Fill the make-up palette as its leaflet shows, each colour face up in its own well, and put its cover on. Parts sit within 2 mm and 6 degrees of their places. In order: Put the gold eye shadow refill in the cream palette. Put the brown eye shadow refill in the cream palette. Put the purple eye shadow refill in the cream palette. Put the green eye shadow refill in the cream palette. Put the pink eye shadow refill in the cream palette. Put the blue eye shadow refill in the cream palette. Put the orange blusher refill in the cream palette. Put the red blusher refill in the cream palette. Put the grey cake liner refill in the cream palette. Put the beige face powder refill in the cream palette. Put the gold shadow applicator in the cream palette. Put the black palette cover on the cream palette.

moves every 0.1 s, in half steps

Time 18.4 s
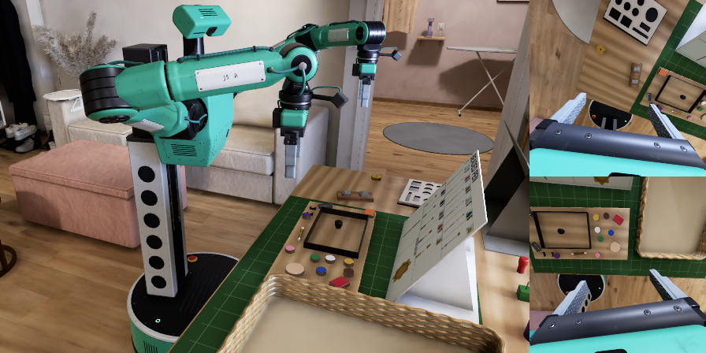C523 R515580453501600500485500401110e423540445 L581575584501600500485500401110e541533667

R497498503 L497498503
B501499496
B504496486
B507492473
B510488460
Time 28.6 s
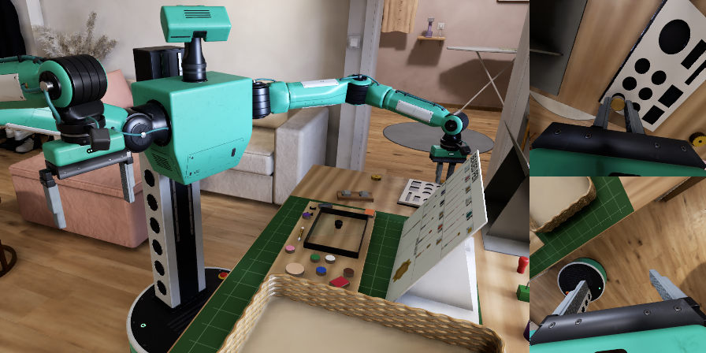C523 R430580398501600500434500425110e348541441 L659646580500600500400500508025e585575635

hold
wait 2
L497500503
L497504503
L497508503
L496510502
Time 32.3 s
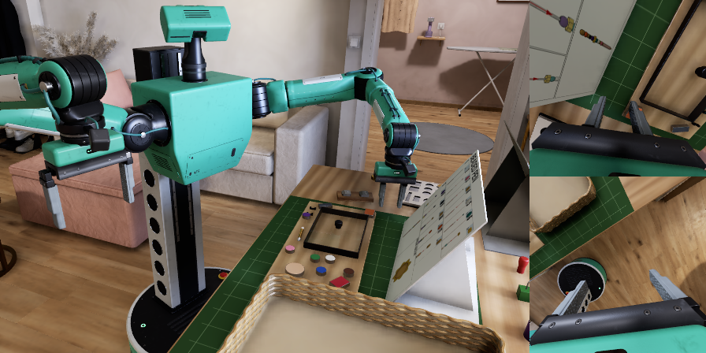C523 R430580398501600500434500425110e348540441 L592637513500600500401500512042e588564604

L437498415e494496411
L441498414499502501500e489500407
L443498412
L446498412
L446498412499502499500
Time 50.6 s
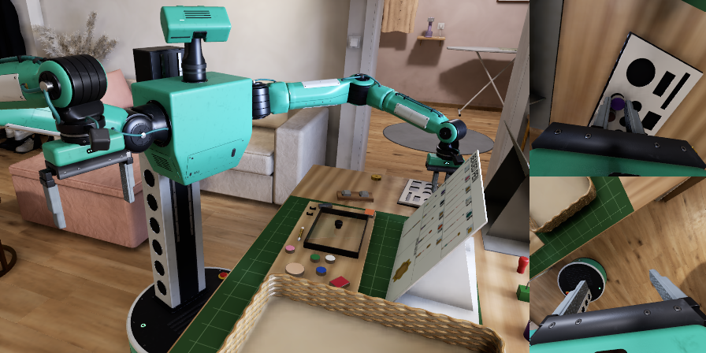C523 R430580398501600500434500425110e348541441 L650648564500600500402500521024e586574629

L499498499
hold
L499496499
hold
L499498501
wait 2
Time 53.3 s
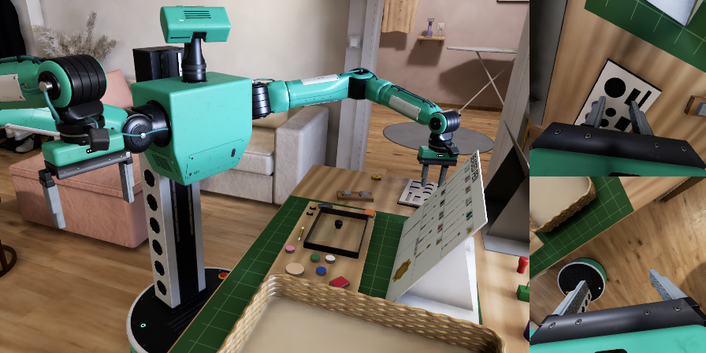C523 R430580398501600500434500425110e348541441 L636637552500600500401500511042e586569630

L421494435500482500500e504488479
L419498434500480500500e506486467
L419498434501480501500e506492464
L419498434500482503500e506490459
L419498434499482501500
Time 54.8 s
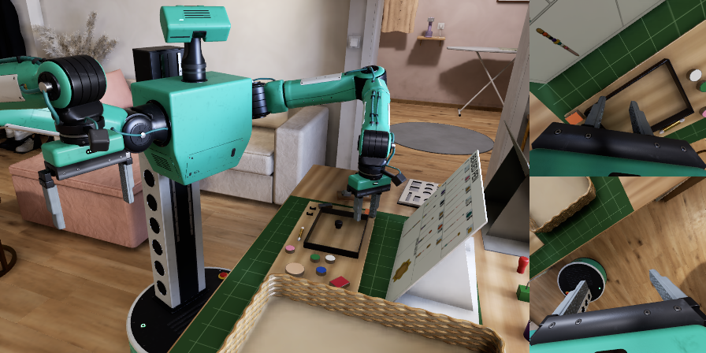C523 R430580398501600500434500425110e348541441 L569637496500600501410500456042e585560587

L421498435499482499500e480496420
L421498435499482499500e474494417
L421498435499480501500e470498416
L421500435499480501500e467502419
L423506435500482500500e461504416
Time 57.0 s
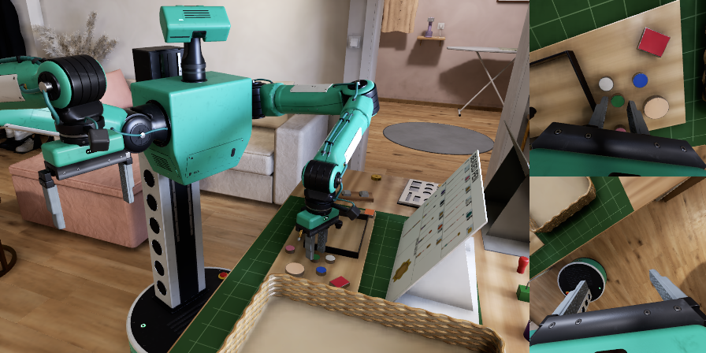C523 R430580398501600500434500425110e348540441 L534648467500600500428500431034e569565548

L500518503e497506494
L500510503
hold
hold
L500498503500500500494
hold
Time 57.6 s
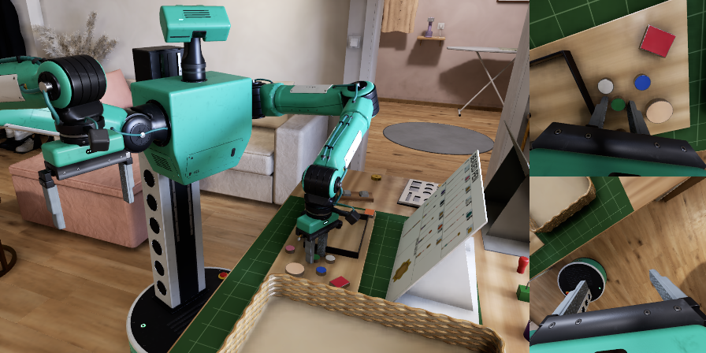C523 R430580398501600500434500425110e348540441 L534650467500600500428500431034e569566548

hold
L499498501500500500494
hold
L500498503500500500494
hold
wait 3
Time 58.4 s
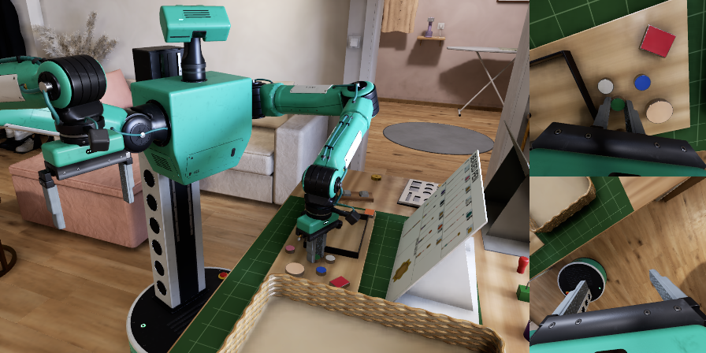C523 R430580398501600500434500425110e348540441 L534650467500600500428500431025e569566547

L506480511
L518462522
L541466544
L562480568e538486570
L574490579e542488584
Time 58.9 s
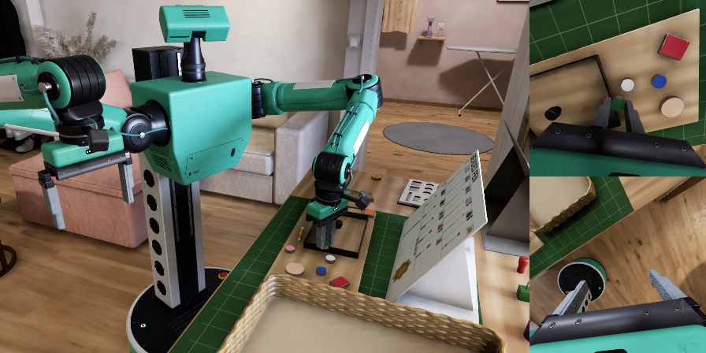C523 R430580398501600500434500425110e348540441 L543644476500600500428500431025e575562558

L576494580500502500500e539494587
L576496580500502500500e535498588
L576500580e529500586
L576500580e523500586
L576498580500502500500
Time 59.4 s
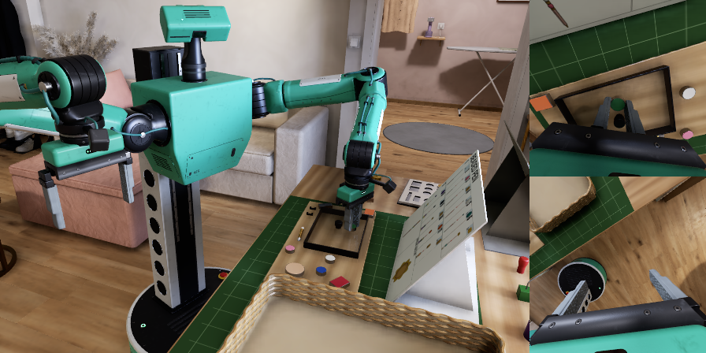C523 R430580398501600500434500425110e348541441 L564644497500600500427500432025e585560584

L576498580
L574498579
L576498580e505502579
L576498580
L576498580500502500500
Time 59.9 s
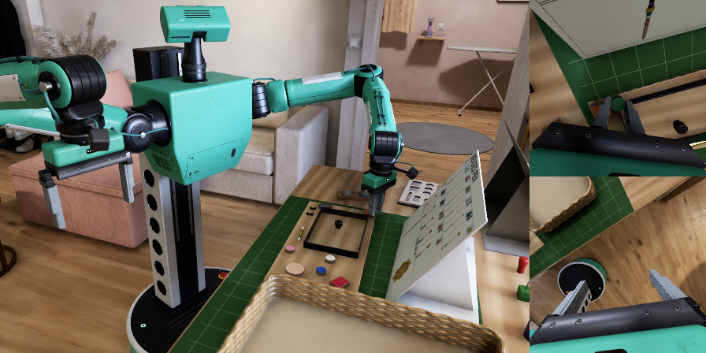C523 R430580398501600500434500425110e348541441 L585644519500600499426500432025e588562609

L576500580
L576500580e493506562
L574498579501502499500
L574496579
L574500579
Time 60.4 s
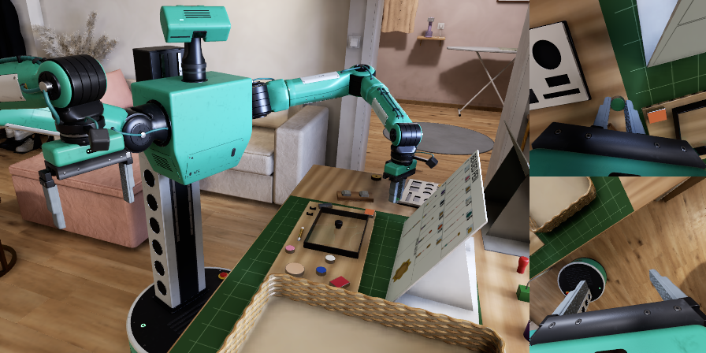C523 R430580398501600500434500425110e348541441 L607644541500600500425500434025e586565629

L576500580500500500500e488510547
L576500580e488508541
L574498579500502500500e490508534
L574498579e489510531
L577498579e492508523
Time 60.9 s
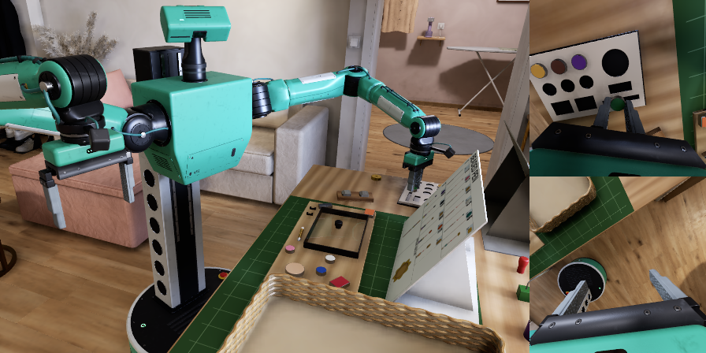C523 R430580398501600500434500425110e348541441 L628644563499600500424499434025e582568641

L574500579e493510519
L573502577500502497500e496510513
L571506573e499506504
L555512558
L535518539
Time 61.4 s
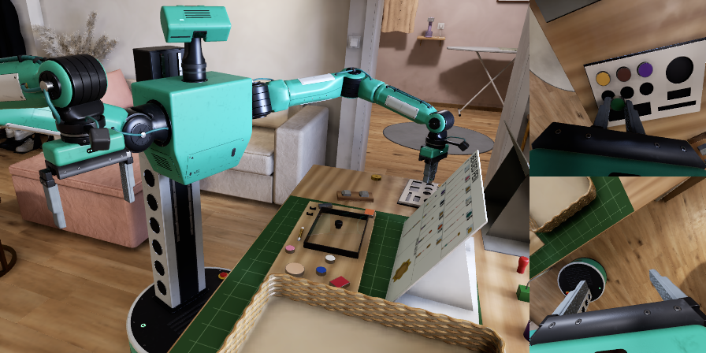C523 R430580398501600500434500425110e348541441 L648646583500600499424499435025e581571645

L517512519
hold
hold
hold
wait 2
L499498499
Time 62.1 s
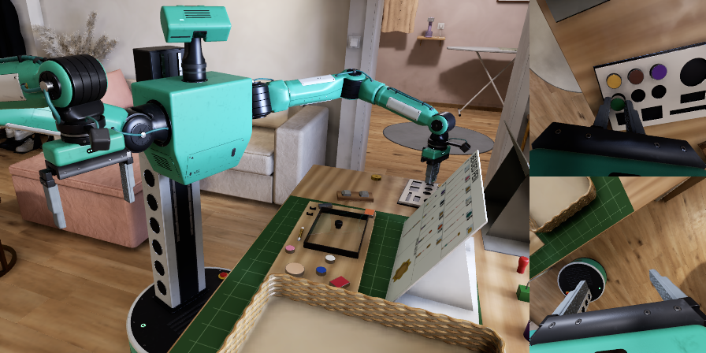C523 R430580398501600500434500425110e348541441 L650648585500600500424500435025e581572644

L497498497
hold
hold
hold
L499500501
L499504501
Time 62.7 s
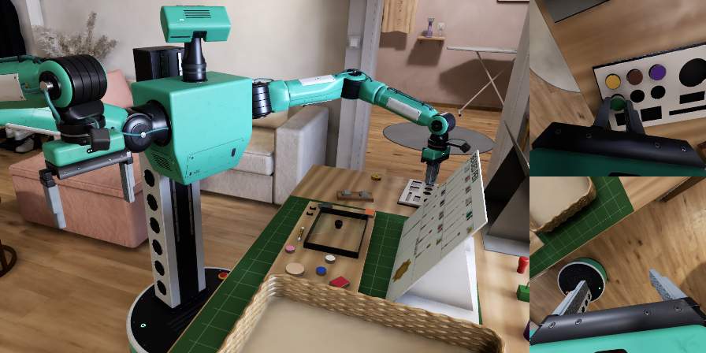C523 R430580398501600500434500425110e348541441 L650648585500600500424500435025e582572644

L499506501
L499508501
L499510501
L499510501
L499506501
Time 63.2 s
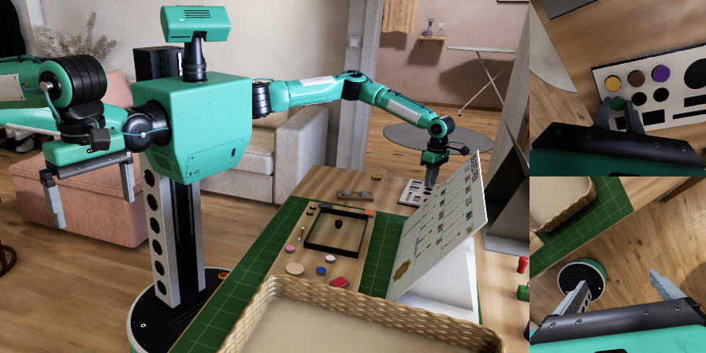C523 R430580398501600500434500425110e348541441 L650651585500600500424500435025e582573644

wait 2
L497500500500500500510
L497500500500500500505
L499500501
hold
L499496501
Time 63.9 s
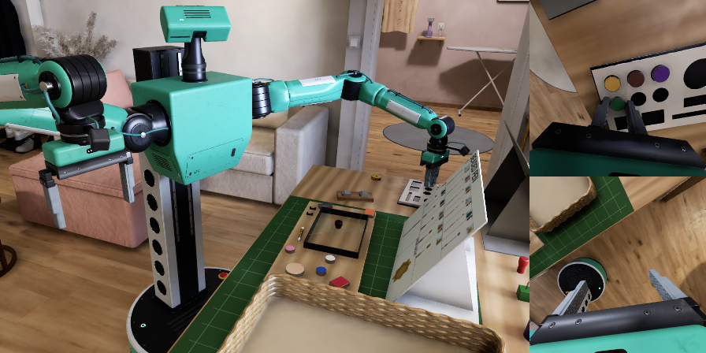C523 R430580398501600500434500425110e348541441 L650651585501600500424500435030e582573644

L497476500
L491452495500500500512
L468440475
L444442455500502500500e496476504
L425460442e499478499
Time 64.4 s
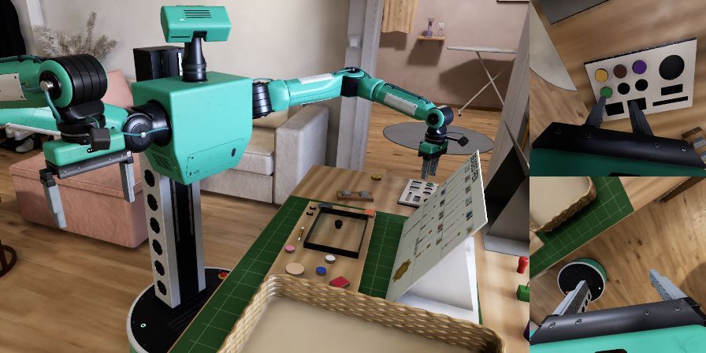C523 R430580398501600500434500425110e348541441 L644640579501600500424500436042e580569646

L418478436
L416492434
L415498433500502503500
L413500431e511486471
L415498430
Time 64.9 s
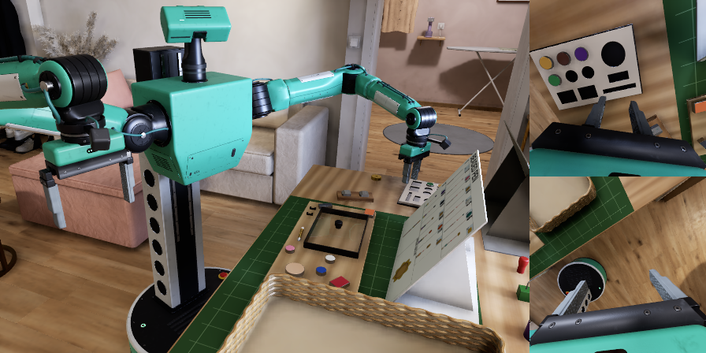C523 R430580398500600500434500425110e348540441 L620637561500600500423500436042e581566643

L416498431500502500500
L415500433
L415498433e514488450
L415498433499502501500e513482449
L415498433e513482440
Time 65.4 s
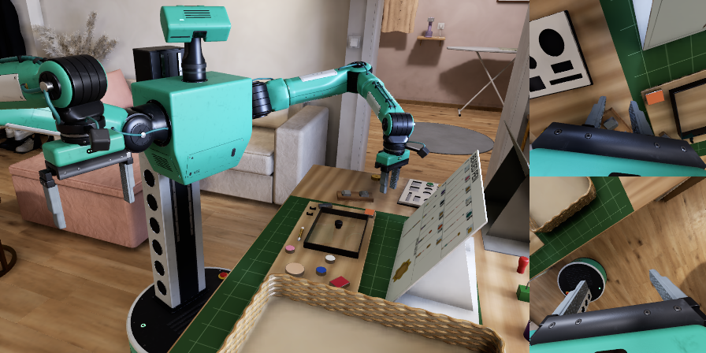C523 R430580398501600500434500425110e348541441 L597637541500600500422500437042e585563631

L416498434e512486432
L418498433e511486428
L418500433500502500500
L415498433
L415498433499502501500e502490414
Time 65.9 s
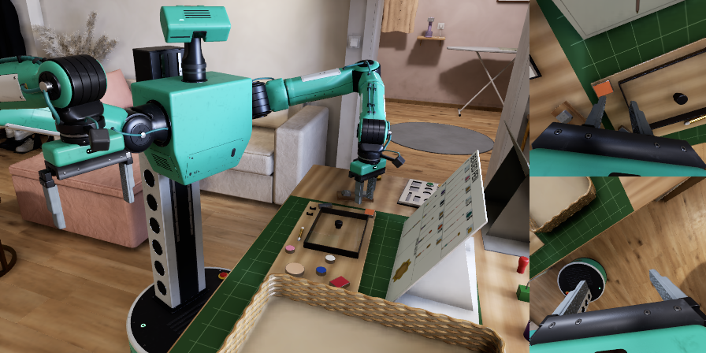C523 R430580398501600500434500425110e348541441 L573637522500600501421501438042e587559610

L416498434e498488412
L416498434e492490407
L416500434500502500500e489496407
L418498433e484496404
L418498433497502500500e476494403
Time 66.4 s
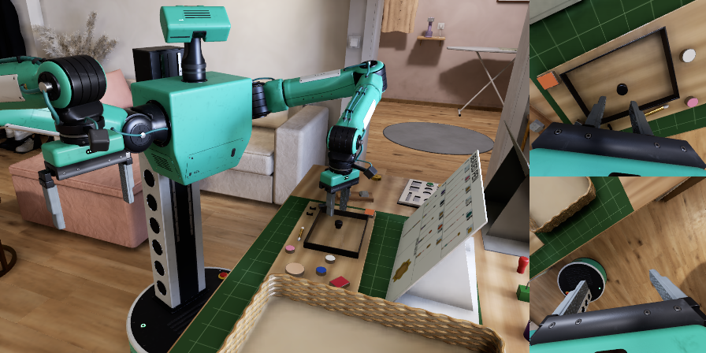C523 R430580398501600500434500425110e348541441 L550637503500600501420501439042e584556584

L416498434e472498404
L416500434e468502406
L416502434500502500500e462504406
L421508435e458510408
L425516440e457514415
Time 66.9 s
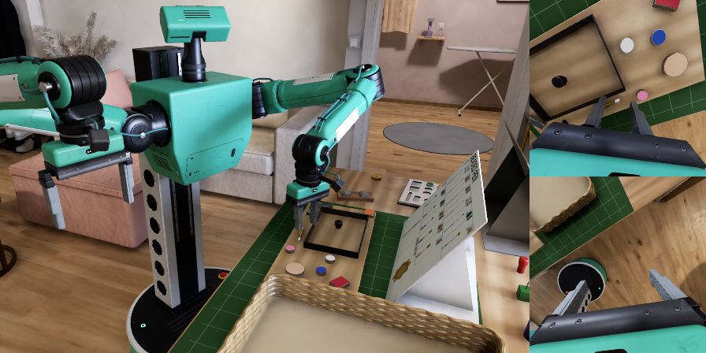C523 R430580398501600500434500425110e348540441 L526638484500600501420501440042e574556558

L445526456
L467532477
L486520492
L496506499
hold
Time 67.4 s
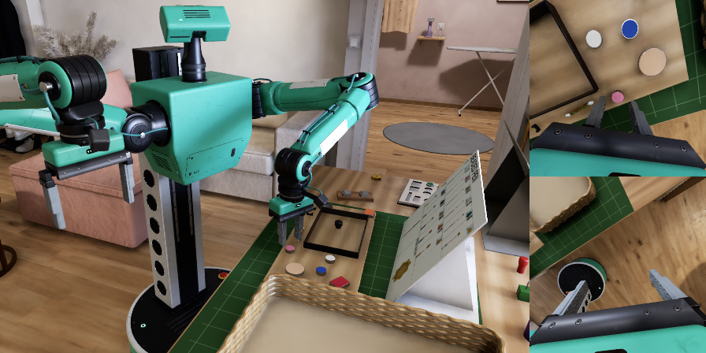C523 R430580398501600500434500425110e348540441 L518644476500600500420500440042e568560548

L500498503499502501500
hold
hold
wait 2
L502498504
hold
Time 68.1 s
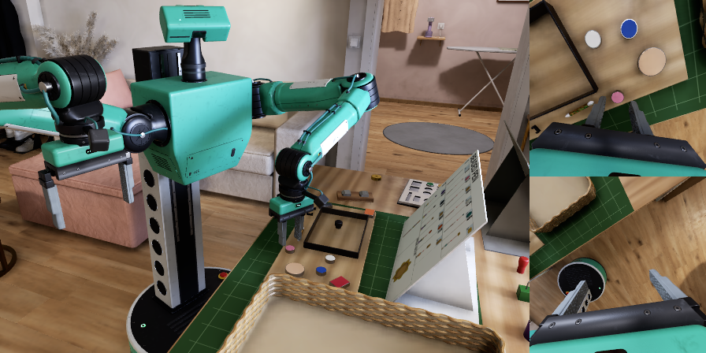C523 R430580398501600500434500425110e348540441 L518644477500600500419500441042e569560549

L500498506
hold
hold
hold
L500508500500500500494
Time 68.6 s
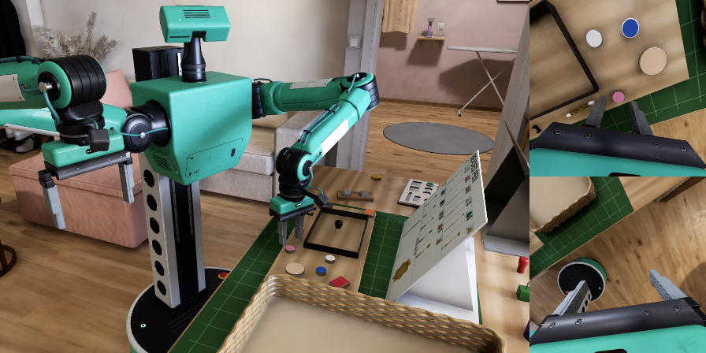C523 R430580398501600500434500425110e348540441 L518644477500600500419500441040e569560549

L499518499
L499522499
L499522501
L500518503
L500510503499500499500
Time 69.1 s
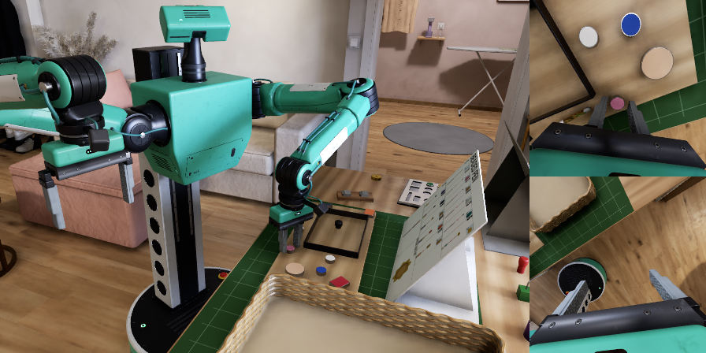C523 R430580398501600500434500425110e348540441 L518650476500600500419500441036e569564548

hold
hold
L500498503
L500498503500500500494
hold
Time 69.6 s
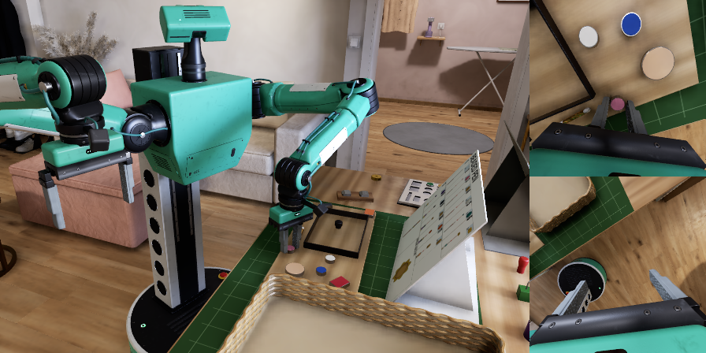C523 R430580398501600500434500425110e348540441 L518650476500600500419500441030e569564547

L500498503500500500494
hold
L499498501500500500494
hold
hold
hold
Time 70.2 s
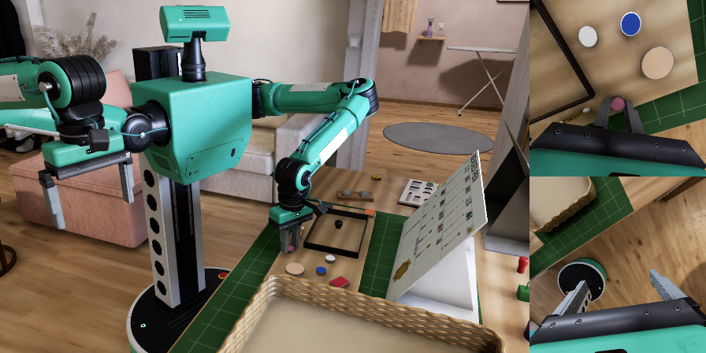C523 R430580398501600500434500425110e348540441 L518650476500600500419500441024e569564547

L507480510e503486508
L519464521e510474524
L541468544e530476553
L561480569500502500500
L573490580500506500500
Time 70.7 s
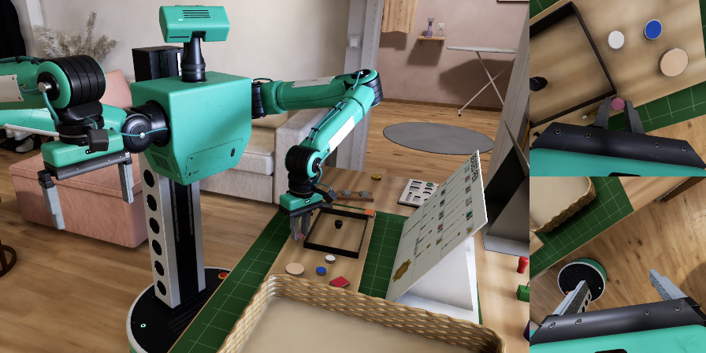C523 R430580398501600500434500425110e348540441 L526644485500600500419500442024e575559559

L576496580500506500500
L574498579501506501500e535496594
L571498579501506501500
L573498580501506499500
L574498582501506499500
